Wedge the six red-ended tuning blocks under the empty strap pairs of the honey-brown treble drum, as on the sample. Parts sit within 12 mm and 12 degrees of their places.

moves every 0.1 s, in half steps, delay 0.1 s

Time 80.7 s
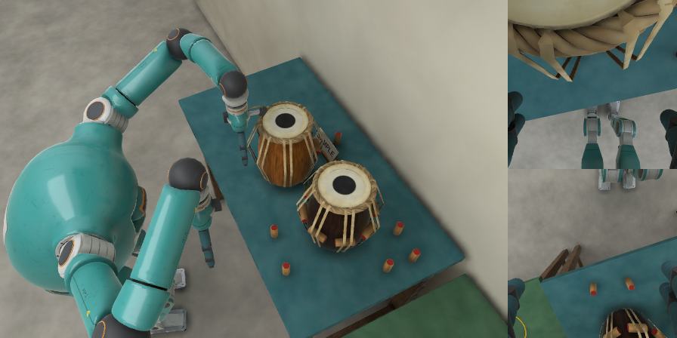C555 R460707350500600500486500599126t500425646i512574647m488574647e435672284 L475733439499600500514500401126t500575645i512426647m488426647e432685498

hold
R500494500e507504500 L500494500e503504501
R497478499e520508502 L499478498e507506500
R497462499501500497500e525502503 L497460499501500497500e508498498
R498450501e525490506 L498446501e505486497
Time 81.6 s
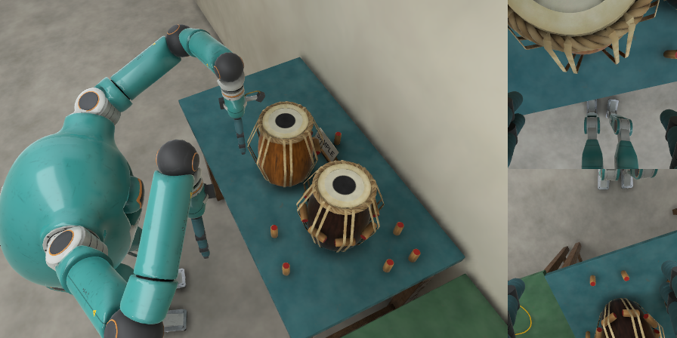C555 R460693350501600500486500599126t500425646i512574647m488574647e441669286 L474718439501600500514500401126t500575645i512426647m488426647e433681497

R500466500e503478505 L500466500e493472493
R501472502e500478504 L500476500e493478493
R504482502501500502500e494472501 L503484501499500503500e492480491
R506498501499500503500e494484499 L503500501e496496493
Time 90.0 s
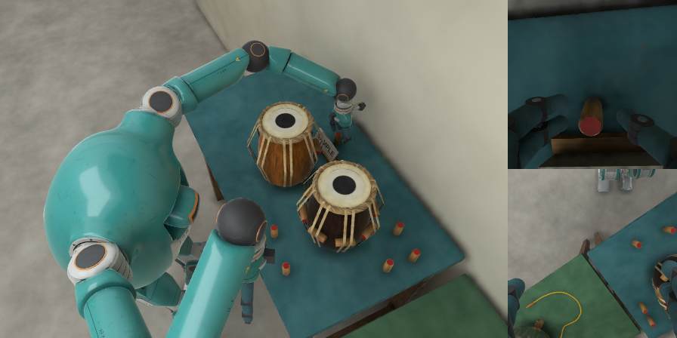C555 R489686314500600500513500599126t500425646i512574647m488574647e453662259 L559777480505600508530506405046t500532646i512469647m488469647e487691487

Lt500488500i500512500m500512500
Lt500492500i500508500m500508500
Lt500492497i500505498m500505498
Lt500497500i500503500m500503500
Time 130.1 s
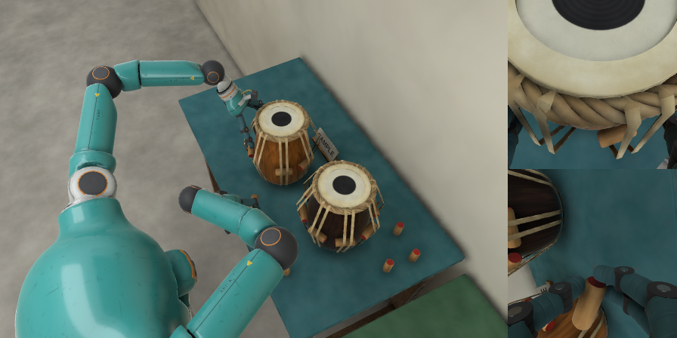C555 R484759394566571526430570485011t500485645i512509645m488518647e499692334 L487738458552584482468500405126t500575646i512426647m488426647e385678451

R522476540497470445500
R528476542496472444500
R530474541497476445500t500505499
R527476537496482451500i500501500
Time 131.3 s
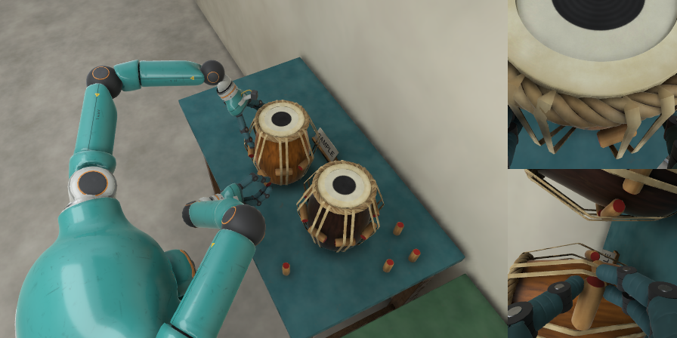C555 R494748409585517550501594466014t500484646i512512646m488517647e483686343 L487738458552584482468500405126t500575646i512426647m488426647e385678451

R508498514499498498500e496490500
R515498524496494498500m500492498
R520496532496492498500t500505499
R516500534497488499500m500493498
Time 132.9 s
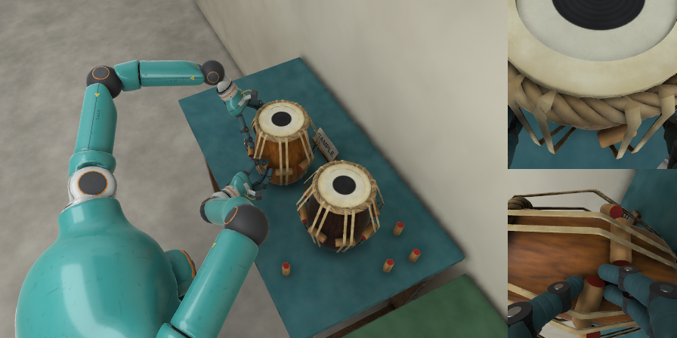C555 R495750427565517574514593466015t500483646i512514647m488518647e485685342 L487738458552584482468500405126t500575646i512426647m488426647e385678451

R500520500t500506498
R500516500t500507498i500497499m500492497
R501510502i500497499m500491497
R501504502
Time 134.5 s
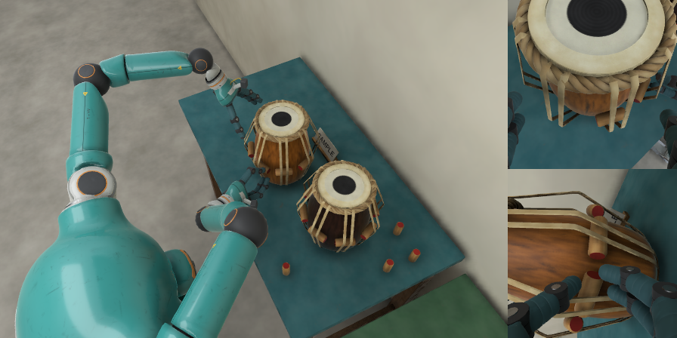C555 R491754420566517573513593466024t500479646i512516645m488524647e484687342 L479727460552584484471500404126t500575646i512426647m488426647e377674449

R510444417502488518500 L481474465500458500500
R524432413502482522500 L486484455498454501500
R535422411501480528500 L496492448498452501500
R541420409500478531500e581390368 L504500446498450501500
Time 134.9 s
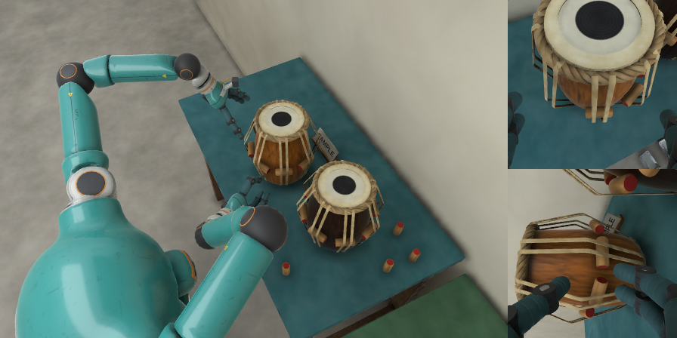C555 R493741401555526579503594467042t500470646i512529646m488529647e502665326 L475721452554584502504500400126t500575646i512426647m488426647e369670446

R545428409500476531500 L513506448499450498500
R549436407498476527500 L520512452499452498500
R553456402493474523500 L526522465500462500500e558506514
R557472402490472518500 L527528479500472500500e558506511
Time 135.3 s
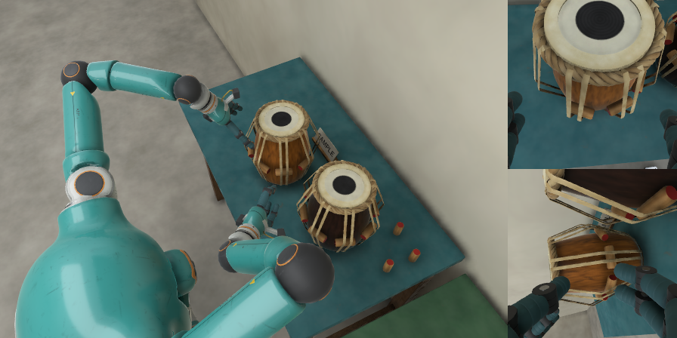C555 R501728384537535586491594466042t500470646i512529646m488529647e513650300 L477722443551584519534500406126t500575646i512426647m488426647e374670447

R558498403490472506500e532520300 L525534494500482500500
R559518405492474495500e522554318 L524538504
R560546410493476485500e513576349 L522542510498498501500
R559560417496478474500 L519536512
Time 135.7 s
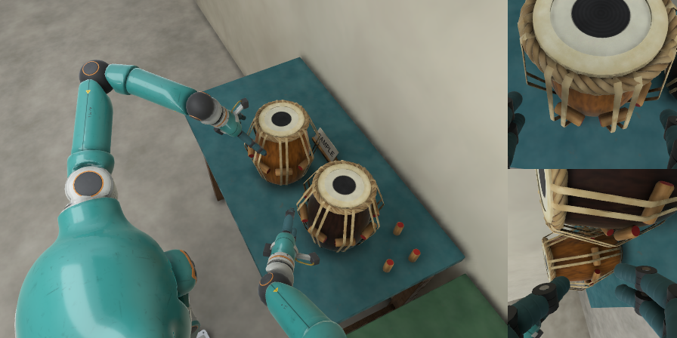C555 R514728360516543589495590457042t500470646i512529646m488529647e521657250 L483731441548584526547500412126t500575646i512426647m488426647e385674450

R559564428498480466500 L518528510
R559570436498482462500 L515530509
R564562447496482455500 L511520507
R569558455496484451500 L508514505
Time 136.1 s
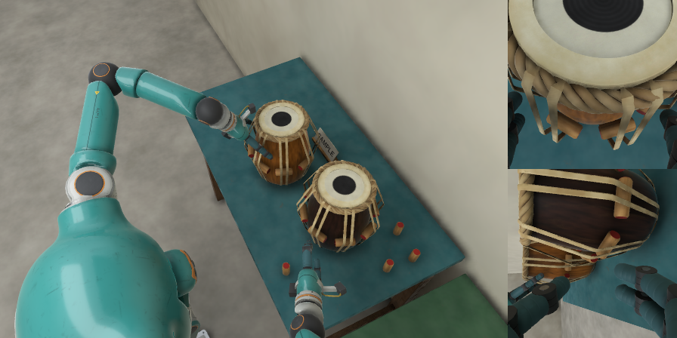C555 R525741346514543589520587455042t500470646i512529646m488529647e520669236 L486736443548584526548500412126t500575646i512426647m488426647e388675450

R571554463496484448500e501540483
R572554468497484445500e507536500
R570548476494484445500
R568542484492486444500
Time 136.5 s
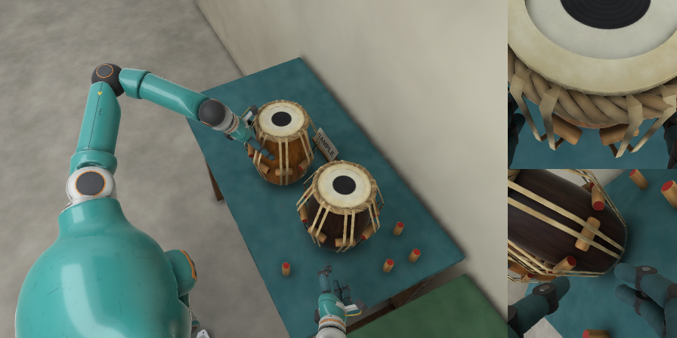C555 R540753338519540590556571457042t500470646i512529646m488529647e521678232 L487738443548584526548500412126t500575646i512426647m488426647e389676451

R563532496488488446500i500501500
R560524506486490447500
R558516514482492448500
R556512519479492447500e517500543
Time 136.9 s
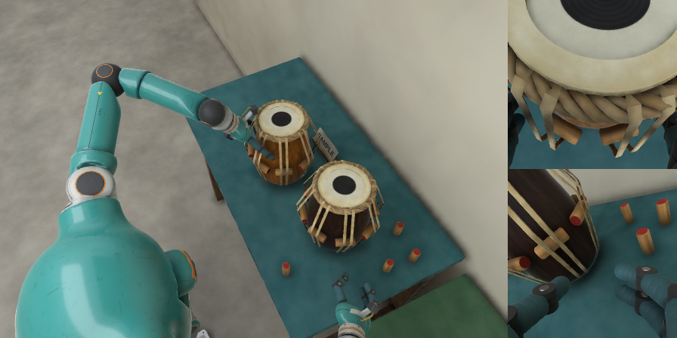C555 R554760336526538589583539459042t500470646i512529646m488529647e524683236 L487738443548584526548500412126t500575646i512426647m488426647e389676451

R556510522479492447500
R556512522479494447500e514512538
R551512518481494450500
R543510516484494458500
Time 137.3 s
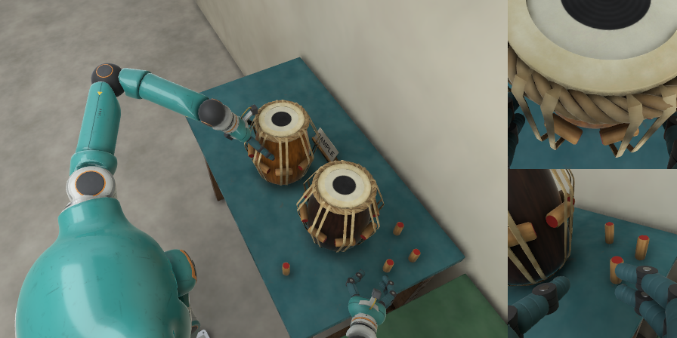C555 R567763340537540584592497461043t500470646i512530646m488529647e527684245 L487738443548584526548500412126t500575646i512426647m488426647e389676451

R533508512488496470500
R521504508492498479500
R511502503
R503500501500500496500
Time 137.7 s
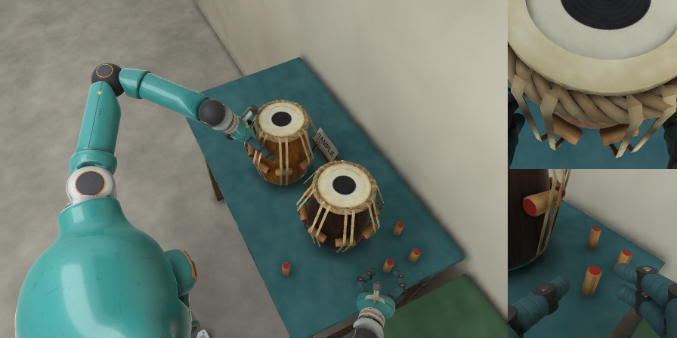C555 R574764343544538582589471466043t500470646i512530646m488529647e529685252 L487738443548584526548500412126t500575646i512426647m488426647e389676451

hold
hold
R501504506
R507510512
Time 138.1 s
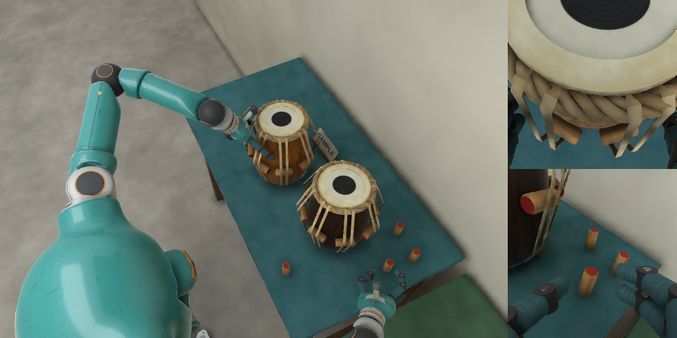C555 R575764343544537582589470466043t500470646i512530646m488529647e529685252 L487738443548584526548500412126t500575646i512426647m488426647e389676451

R514516522
R518522529
R521526534
R521526534
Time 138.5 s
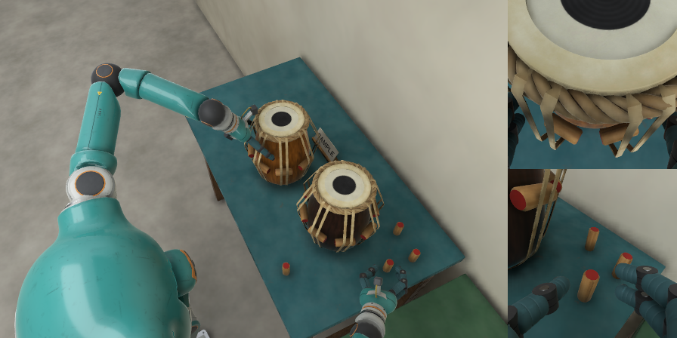C555 R577767347544537582589470466043t500470646i512530646m488529647e530689256 L487738443548584526548500412126t500575646i512426647m488426647e389676451

R518524529
R513518525
R509514515
R505510509
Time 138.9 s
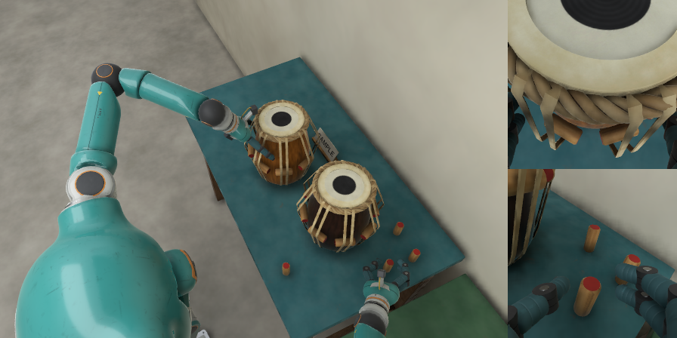C555 R581772354544537582589470466043t500470646i512530646m488529647e531695263 L487738443548584526548500412126t500575646i512426647m488426647e389676451

R502504503
hold
hold
R501500502t500509500i500492500m500492500 L501502502t500492500i500509500m500509500
R502502503t500513500i500488500m500488500 L501504502t500488500i500512500m500512500
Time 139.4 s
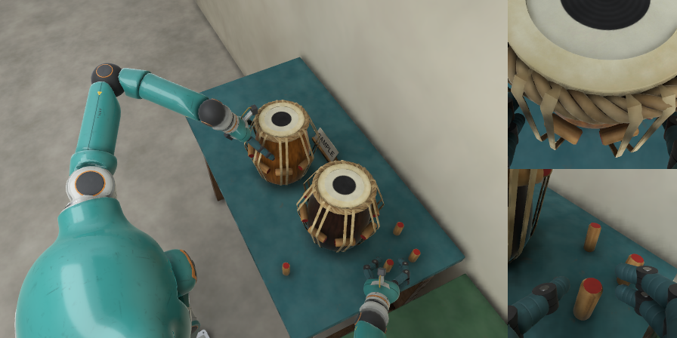C555 R582774355544537582589470466043t500470646i512530646m488529647e531696264 L487738443548584526548500412126t500575646i512426647m488426647e389676451

Rt500513500m500488500 L501506502i500511499
Rt500506500i500490500m500493500 Lt500492499i500510499m500510499
R500500500t500504500i500495500m500495500 L500502500t500494499i500511500m500510499
Rt500502499i500501500m500499500 L500502500t500494499i500513500m500501499
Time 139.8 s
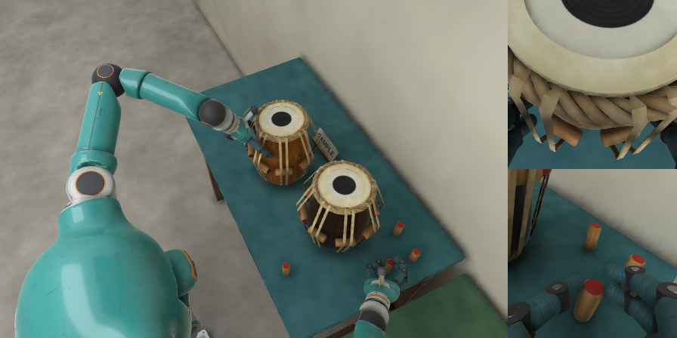C555 R582774356544537582589470466019t500482646i512518646m488519647e531697265 L487739444548584526548500412107t500563646i512439646m488439647e389677451

Rt500510496i500496498m500493498 Lt500494500i500506500m500497500
R500498500t500517493i500490496m500488495 Lt500493500i500505500
R499490498t500518492i500488495m500485494 Lt500492500i500499500
R495478496501500502500i500491497m500483494 L500500500500502500500t500499501i500506501m500507501
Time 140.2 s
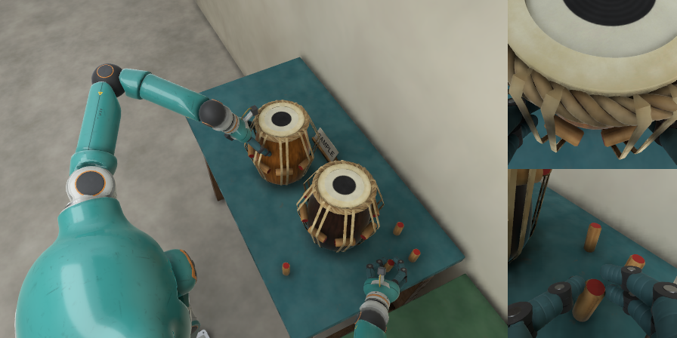C555 R582774356544537582589470466011t500487644i512511644m488519647e531696265 L487739444548584526548500412095t500555646i512448646m488438646e389677451

R484464486504502510500t500511495i500496499m500482494e500464477 L499500503500504500500t500500501i500508501m500509501
R470454474509504518500t500509497i500500501m500484495e497456457 L497500507500508500500t500498501i500512501m500511501
R450450453516506526500t500507497i500502501m500485495e489458429 L496498509500514500500t500493500m500507500
R432452439521506534500t500506498i500503501m500486495e481464411 L496500512500520500500t500490501i500510500
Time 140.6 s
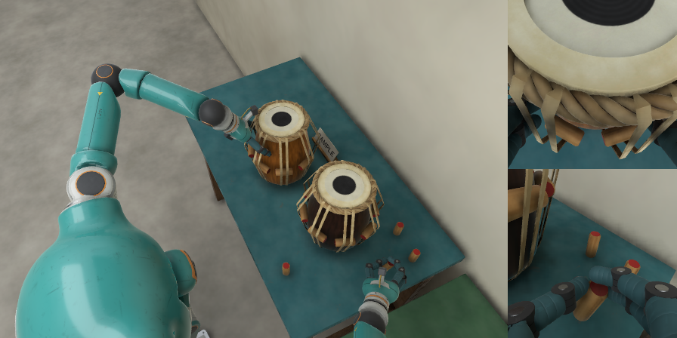C555 R578767353543537582590477463008t500488644i512505642m488521647e530690260 L487739444548584525545500411094t500557646i512449647m488443647e388677451

R418452440525504541500t500505498i500504501m500487496 L494500518500526500500t500488501i500510500
R406458450524502544500t500504499i500504501m500488496 L495500522500532500500t500488501i500512500
R397458467523500545500t500504499i500503501 L496500524499536498500t500487501i500514500m500506501
R391458487521496546500m500487496 L499500524501538497500
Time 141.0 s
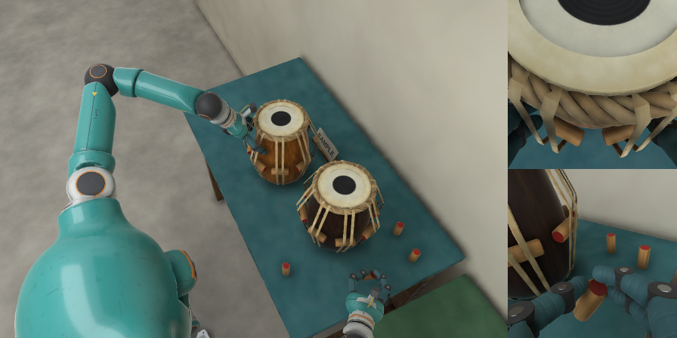C555 R561757340536534587591510459010t500487645i512509644m488520647e525684240 L486739447551585517531500405093t500556646i512447646m488444646e384676450

R389460507518492545500e481486465 L500500523501540497500t500487500i500517500m500509501
R393462524517490543500e492490486 L502500522500540500500
R400462543516488542500m500490497e504494510 L505500523500540500500t500486500i500520500m500511501
R404466559513488541500t500505498i500501501m500491497e514502527 L505500520500540500500
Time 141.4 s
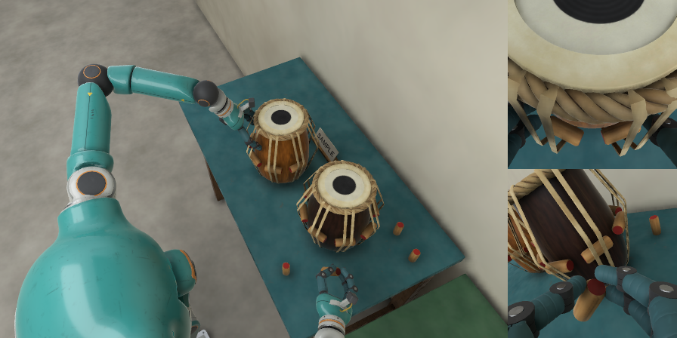C555 R535747342519530593582548468012t500485646i512510644m488519647e521680232 L485739453554584503505500400092t500553646i512446646m488443646e381676450

R410468576513492541500e526504550 L506500517499540498500t500486501i500523500m500513501
R416476584512498542500i500502501 L505500516499540498500t500485501
R421482593512506539500t500504498m500492497 L506500513500536500500t500484500i500524499m500515501
R424490598511514538500 L504500510500530500500
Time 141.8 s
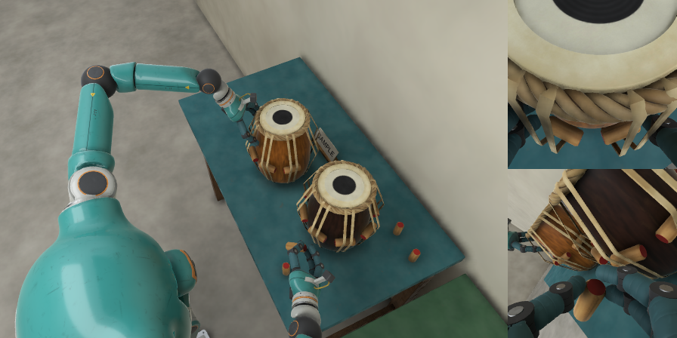C555 R518742356508525596566571476013t500485646i512512645m488519647e526682242 L486739456554584491484500401091t500553646i512446646m488443646e382678450

R428500600512526535500m500491497e525538649 L501500506500524500500t500482500i500526499m500516501
R433508602512536530500t500506498i500499500m500490497e511554667 L502500503500520500500
R438516601511542526500t500509497i500498499m500489496e490578675 L500500500t500481500i500528499m500518501
R444522600512548523500i500497499m500488496e466596671 Lt500480499
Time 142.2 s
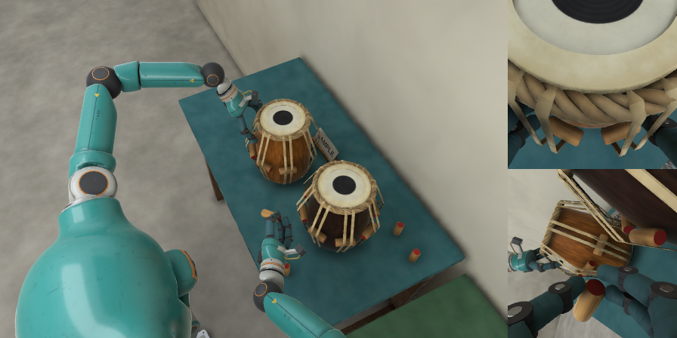C555 R503741378519519596542587474013t500485645i512512645m488518647e531690273 L487739458552584485472500404090t500552646i512446646m488443646e385679451

R450522591511548519500t500509497 Lt500479499i500529499m500520501
R456518581509544515500t500508497
R467514560507532512500m500489497 Lt500479499i500531498m500522501
R477508540507522507500t500507498i500501500m500490497 Lt500479499i500532498m500524501
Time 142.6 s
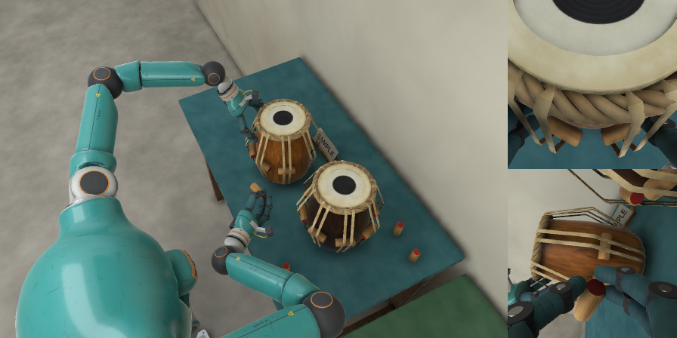C555 R491746400549517585517594472011t500485645i512510644m488518647e517712309 L487739459552584484470501405089t500550645i512446646m488442646e385679451

R490502518t500506498
R496500505501504502500t500505499i500502501m500490497 Lt500477499i500533498m500525501
Rt500504498m500491497
hold
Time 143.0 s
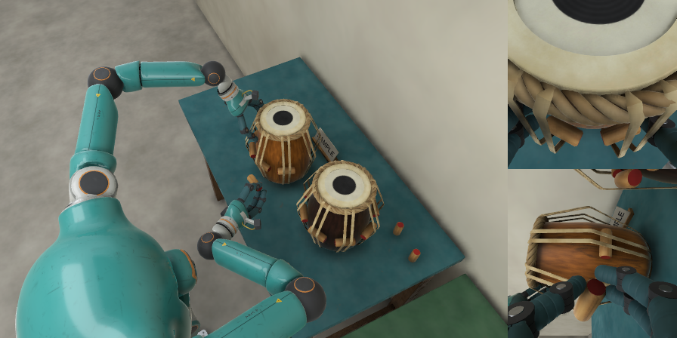C555 R490747403555516582513595473012t500485646i512511644m488519647e514715313 L487739459552584484469501405088t500549645i512446646m488442646e385679451

Rt500504499i500502501m500492498 Lt500483500i500525500m500519501
Rt500504499 L497498495t500495500i500509501m500507501
Rt500505499i500501500m500491497 Lt500501500i500499500m500499500
Rt500505498m500492497 L497498495t500502500i500498500m500499500
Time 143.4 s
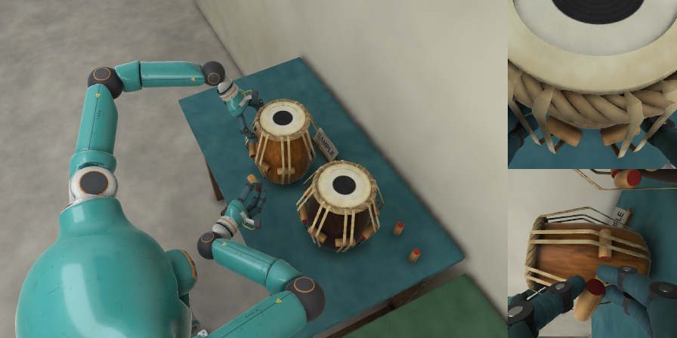C555 R490747403555516582512595472014t500484646i512512646m488518647e514715313 L487739459552584484469501405090t500550645i512445646m488440646e385679451

Rt500504499i500501500 Lt500503500i500498500m500498500
Rm500494498 Lt500504500i500498500m500498500
Lt500516501i500490501m500491501
Rt500504498 Lt500518501i500482500m500492502
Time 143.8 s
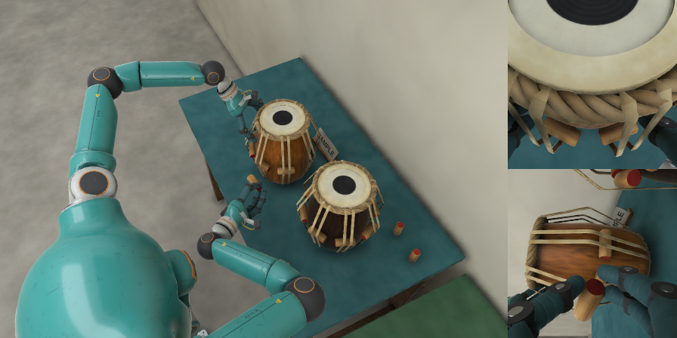C555 R490747403555516582512595473014t500484646i512513645m488518647e514715313 L487739458552584483468500405097t500553645i512440645m488436646e385679451

Li500484500m500490501
Li500493500m500496500
Rt500505498m500492498 Lt500506499i500501501
Rt500507497i500498499m500491497 L498500501i500503501m500501500
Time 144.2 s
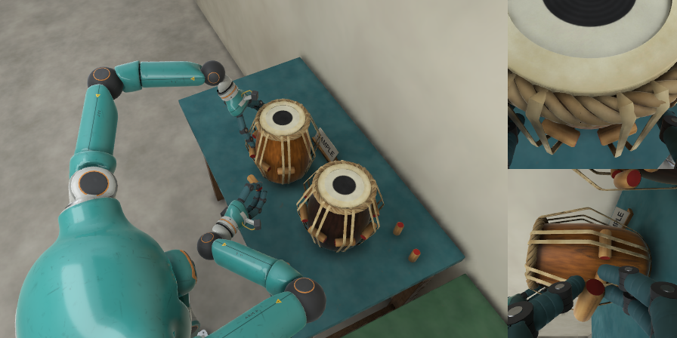C555 R490747403555516582512595473014t500484646i512513646m488518647e514715313 L487739458551584482468500405126t500570646i512423645m488425647e385680451

Rt500508497i500497499m500490497
L498500501
Rt500508497m500489496 L498500501i500501500
hold
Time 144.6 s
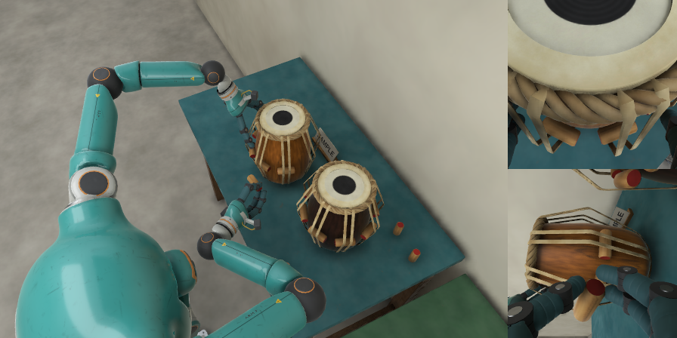C555 R490747403555516582512595473013t500485645i512511645m488518647e514715313 L487739458551584482468500405126t500575645i512425646m488426647e385679451

hold
Rt500507498 L492488502
L484474505
L472454508500498500500
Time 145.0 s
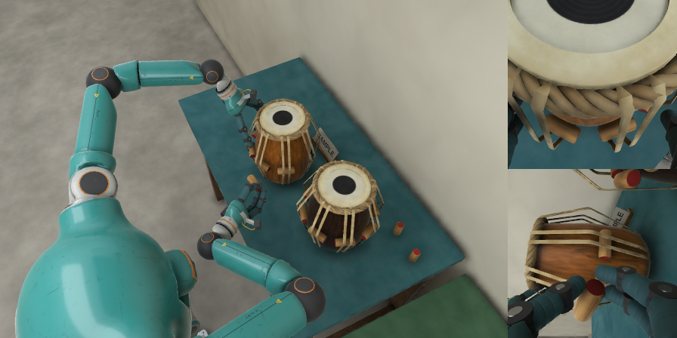C555 R490747403555516582512595473012t500485646i512511645m488518647e514715313 L486737459551584482468500405126t500575645i512426646m488426647e384679451

Ri500501500m500491497 L464442506500494500500
Rt500506498 L463440497499480498500
Rt500505498i500502500m500492497 L468450482500466500500
L477466462500452500500
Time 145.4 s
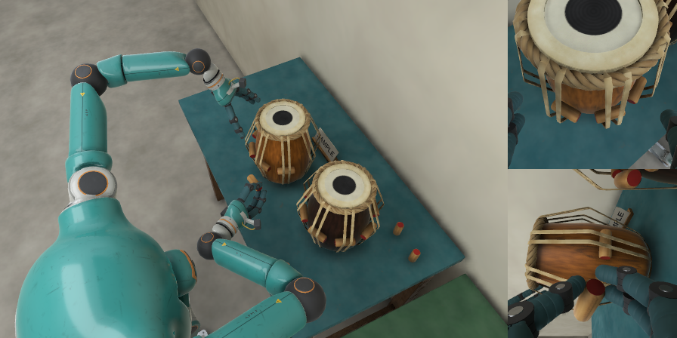C555 R490747403555516582512595473013t500485646i512511645m488518647e514715313 L478725458553584490481500402126t500575645i512426646m488426647e373673448

Rm500491497 L486478447498442501500
Rt500506498i500499500m500490497 L496486439498440501500
Rt500508497i500498500m500489497 L505490439498440501500
L514494435497438499500e544496511
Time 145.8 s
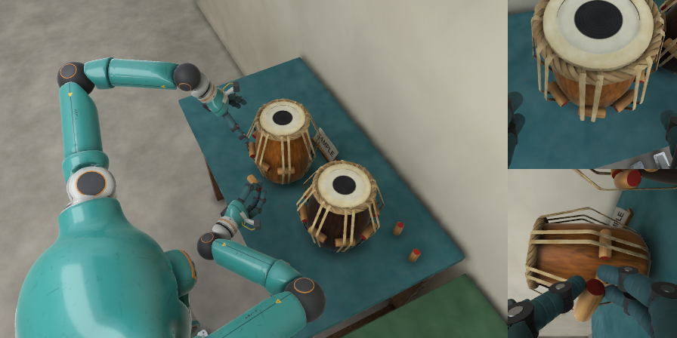C555 R490747403555516582512595473013t500485646i512512645m488518647e514715313 L476721448553584510518501402126t500575645i512426646m488426647e370670446

Rm500489496 L523496434499434498500
Rt500507498m500490497 L533500435499432498500
Rt500506498i500501500m500491497 L544504438499430498500
Rt500505498 L555506445500430500500
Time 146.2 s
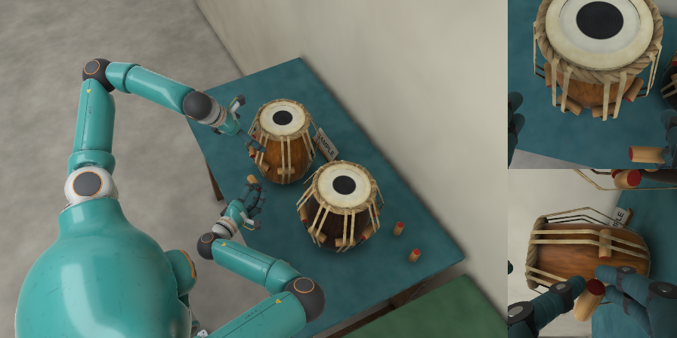C555 R490747403555516582512595473012t500485646i512510645m488518647e514715313 L481721435543584534562500422126t500575645i512426646m488426647e386671449

Rt500504498i500502500m500492497 L561510453498430501500e662502473
Ri500502501 L561516465498434501500e643504462
Rt500505498m500491497 L555524483500446500500
Rt500508498i500499500m500490497 L543536502500460500500
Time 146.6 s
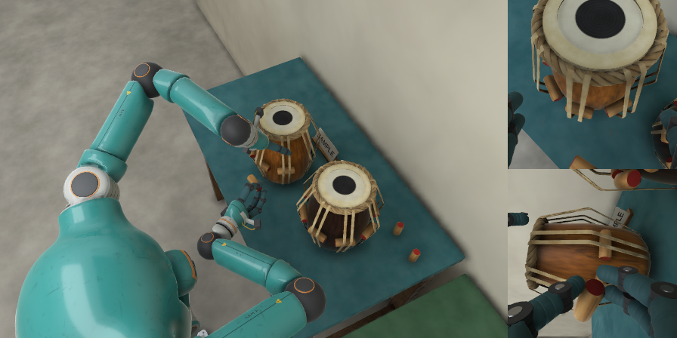C555 R490747403555516582512595473014t500484646i512512645m488518647e514715313 L493723427521584550592500460126t500575645i512426646m488426647e419672445

Rt500509497i500497499m500489496 L528546518500478500500
L514548527501492497500
Rt500507497i500499499m500490496 L508546528
Rt500506498i500501500m500491497 L506538525500500500500
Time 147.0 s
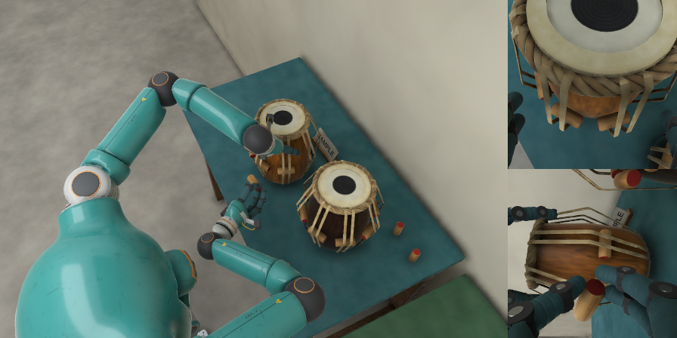C555 R490747403555516582512595473012t500485646i512510645m488518647e514715313 L498733430514584553597500474126t500575645i512426646m488426647e429678441

Rt500505498 L506526517
L504516510
Rt500506498m500490497
hold
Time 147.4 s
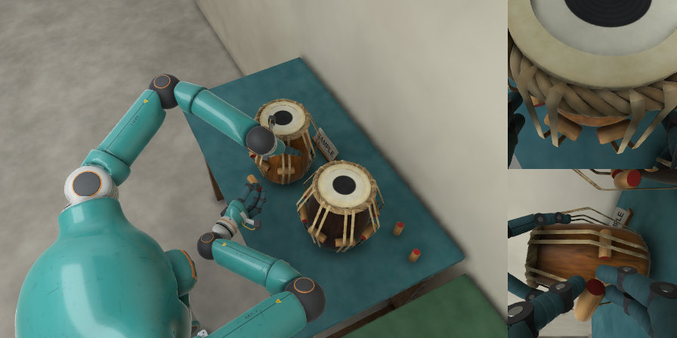C555 R490747403555516582512595473013t500485646i512511645m488518647e514715313 L499738434514584552597500474126t500575645i512426646m488426647e429681442

Rt500507497i500499500m500489496 L500500500
hold
Rm500489497
hold
Rt500507498 L502500499
